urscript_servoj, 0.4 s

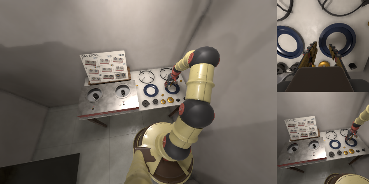R joints 14 32 29 84 3 35 -26, 620 -132 77, 0 3 -100, 17 -99 -3, 46. Torso joints 243. Base. Camera 46 190 957, 48 1 -88, 3 -100 0
servoj([0.2362, 0.5567, 0.5103, 1.4743, 0.0572, 0.6074, -0.4494])
rq_move(166)
set_torso([0.243])
set_base([0.000, 0.000, 0.0000])

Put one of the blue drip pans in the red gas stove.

servoj([0.2373, 0.5620, 0.5112, 1.4699, 0.0478, 0.5984, -0.4435])
